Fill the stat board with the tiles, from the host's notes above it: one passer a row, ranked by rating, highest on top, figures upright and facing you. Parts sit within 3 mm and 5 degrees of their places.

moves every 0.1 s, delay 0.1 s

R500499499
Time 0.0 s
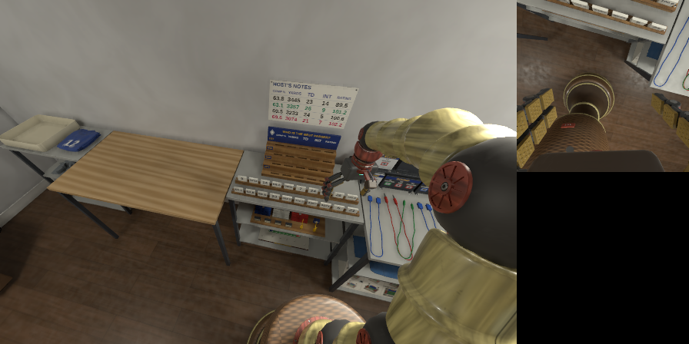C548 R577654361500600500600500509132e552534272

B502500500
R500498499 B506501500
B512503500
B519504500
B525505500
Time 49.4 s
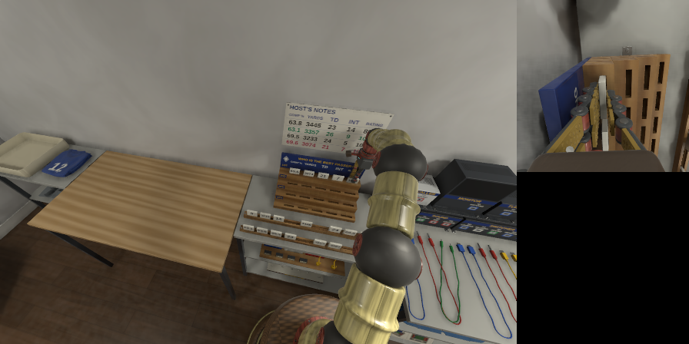C548 R623704424500600502479502402011e585589336

hold
hold
R499496499
R499484499
R497470498
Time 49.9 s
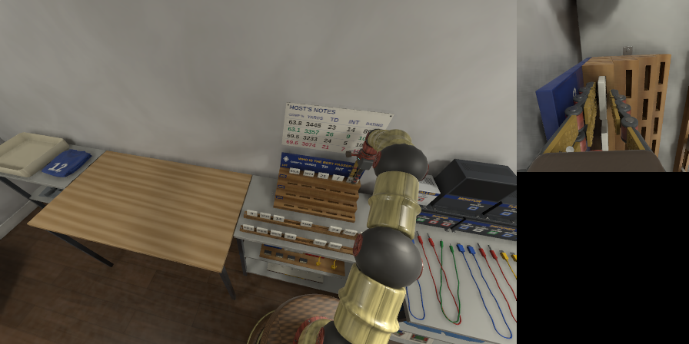C548 R623704424500600503479503402020e584588335

R486459494
R473460488
R460467484
R452479480
R448490480
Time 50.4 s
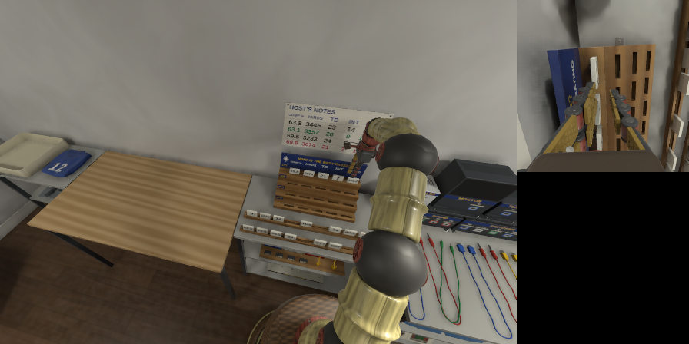C548 R613688420500600503479503402020e577575328

R447494480
R447497480
R447499479
R447501479
R446503479
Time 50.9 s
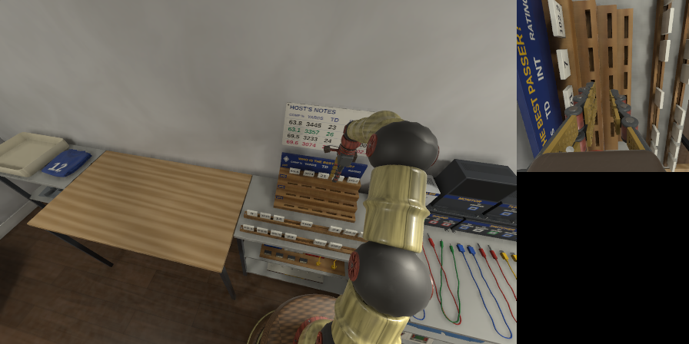C548 R587686410501600503479503402020e564562320

R447504479
R447505479499500501500
R448506480
R448508480
R449509479
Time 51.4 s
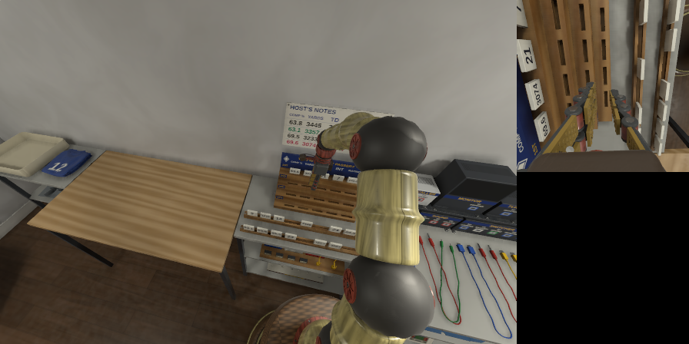C548 R560689400500600502479502402020e552556314

R449510479
R449511480
R450512480499500501500
R450514480
R451515481
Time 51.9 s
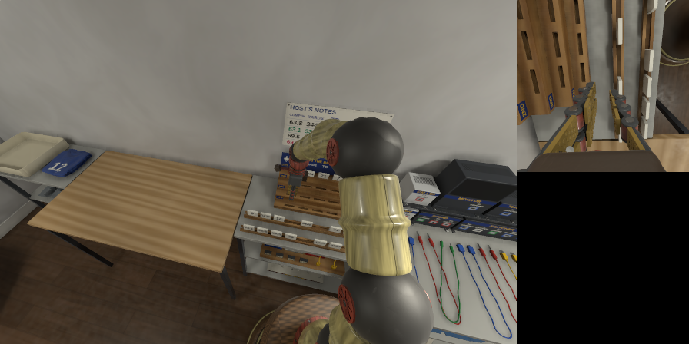C548 R534695389501600501479501402020e541554310

R452517481
R452518480
R453520481
R454522482
R456526482
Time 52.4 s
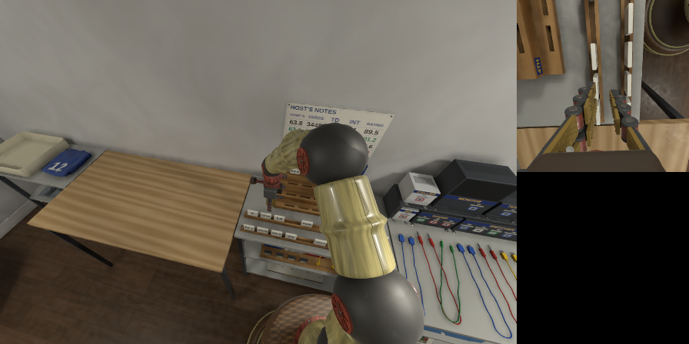C548 R509705379501600501479501402020e528557310

R457529483
R462534485
R468539487499500501500
R481540491
R492537496
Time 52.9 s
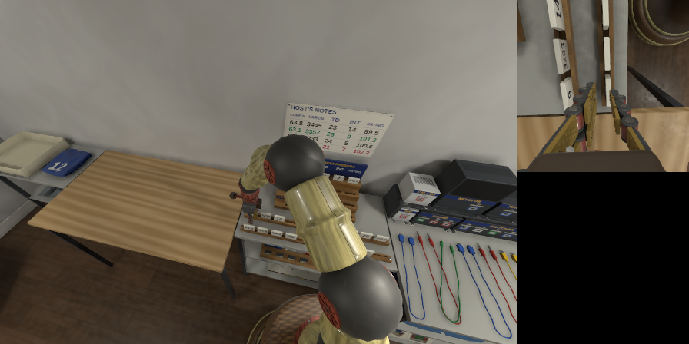C548 R488722371501600500479500402020e515567315

R499528499501500501500
R501519499
R501508500
hold
hold
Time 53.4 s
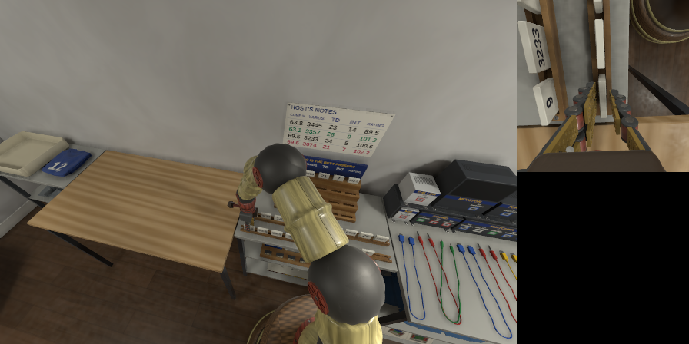C548 R486735370500600500479500402020e510576320

hold
hold
hold
R502499499
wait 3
R501498499500500500480
hold
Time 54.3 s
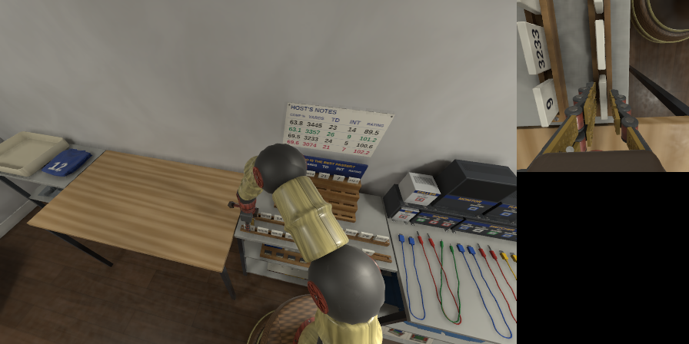C548 R486735370500600500479500402020e511576320

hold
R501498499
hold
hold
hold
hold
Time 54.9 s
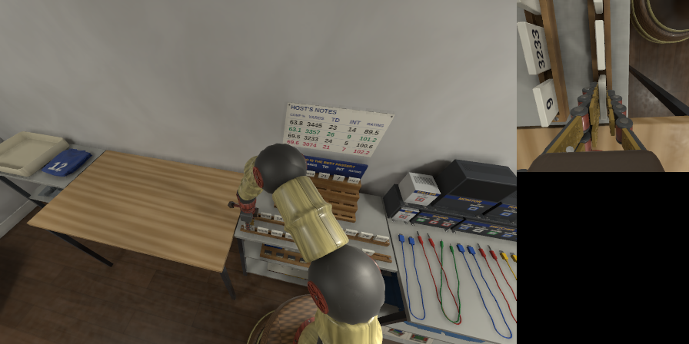C548 R486735370500600500479500402009e511576320

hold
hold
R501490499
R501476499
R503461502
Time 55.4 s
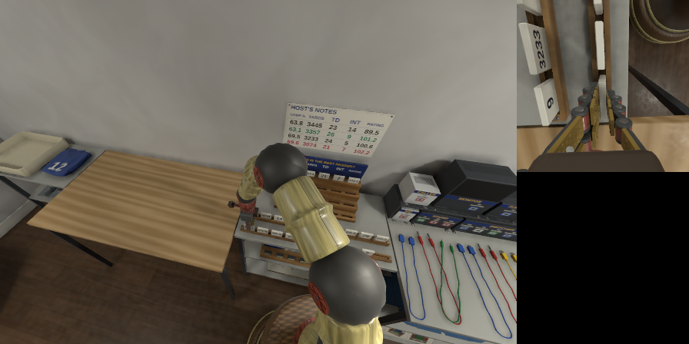C548 R486733369500600500479500402009e511575319

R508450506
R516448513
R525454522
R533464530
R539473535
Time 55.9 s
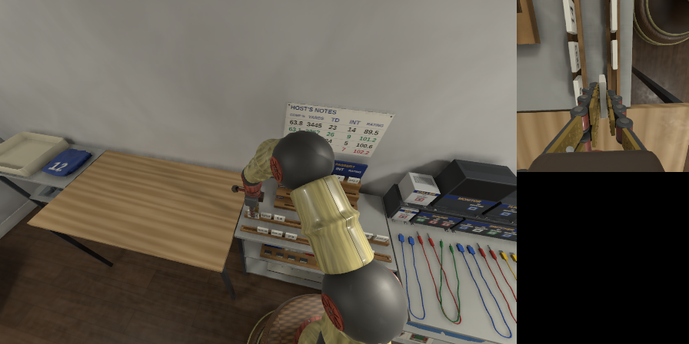C548 R493711377500600500479500402010e519562313

R541480538501500499500
R542486538
R542490538
R543494539
R543497539
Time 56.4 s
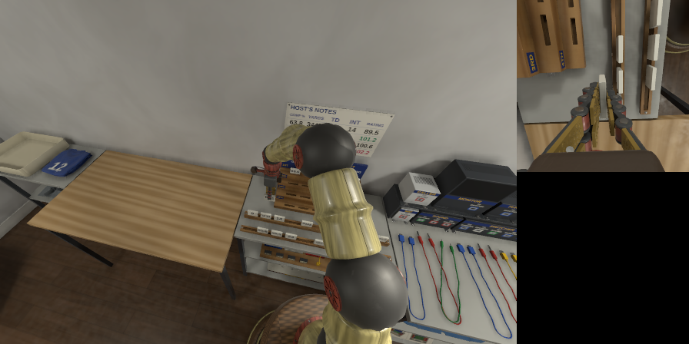C548 R516703399500600501479501402009e532564320

R543500539
R543501539
R543504538502500499500
R540505536
R535506530
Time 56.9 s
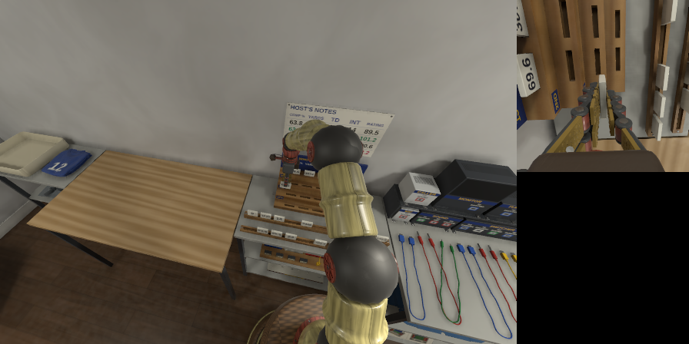C548 R535704418500600501479501402009e539572330

R527505524
R519505516
R510503509
hold
R501498500
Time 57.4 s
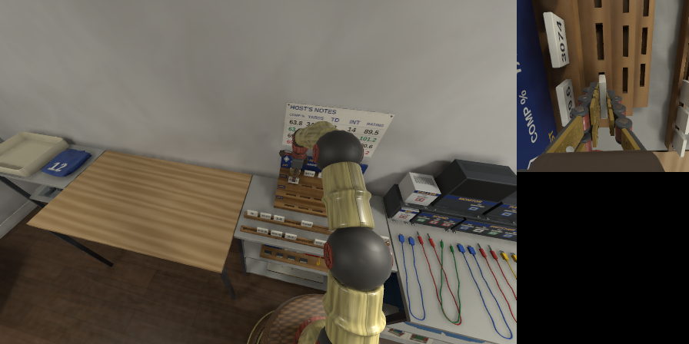C548 R545708427501600502479502402009e545580336

hold
hold
hold
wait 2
R500498498
hold
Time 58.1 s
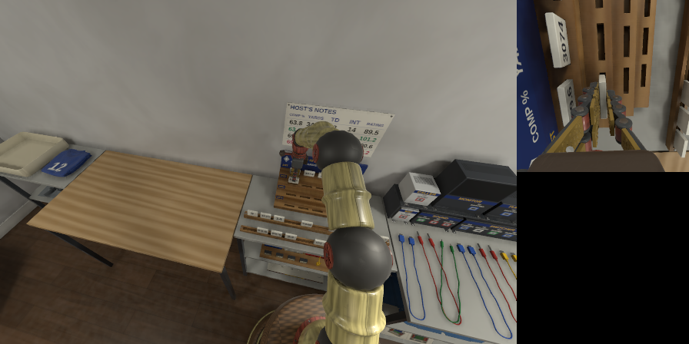C548 R545708427501600502479502402009e545580337

hold
R500498499
R500499499
R501503499
R501507499
R501509498
R501509499
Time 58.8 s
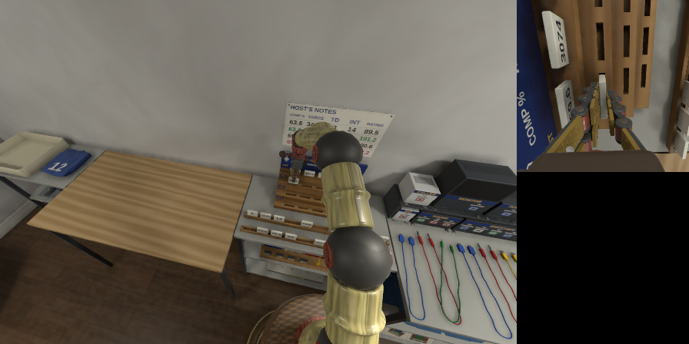C548 R545709427501600502479502402009e545581338

R501508499
R500507499
hold
R500500498
hold
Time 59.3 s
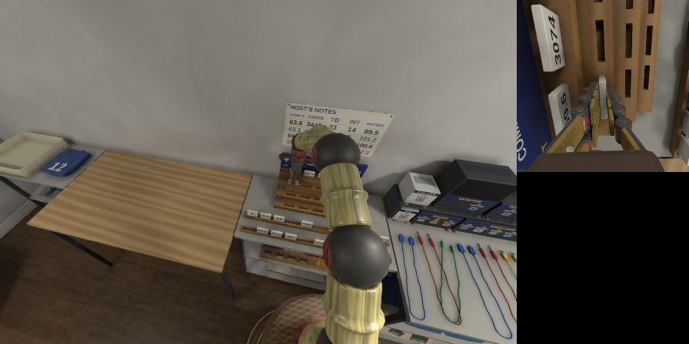C548 R545713428501600502479502402009e545584339

R501500498500500501500
hold
hold
R500500498500500500511
hold
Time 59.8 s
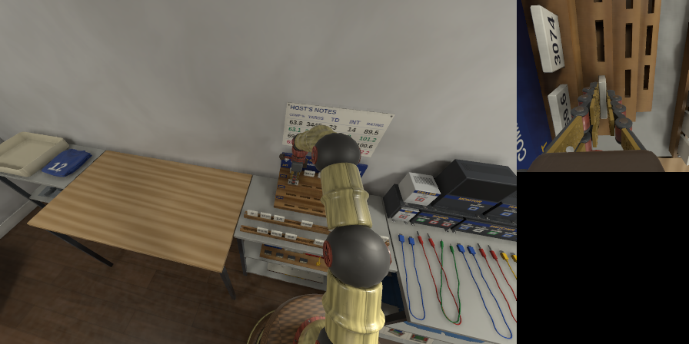C548 R545713428500600502479502402009e546583339

hold
hold
hold
hold
R501495499
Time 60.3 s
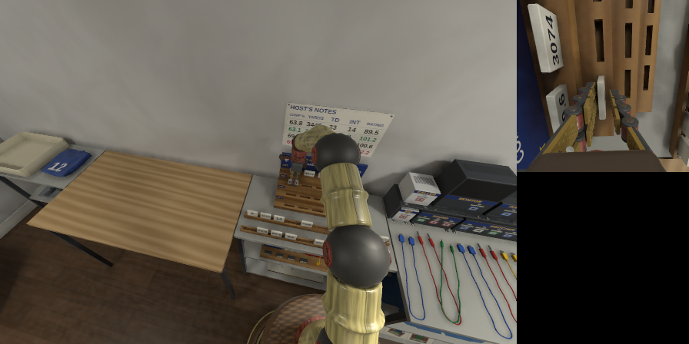C548 R545714427500600502479502402020e545583339

R501484499
R501470497
R504458486
R509456473
R517463460
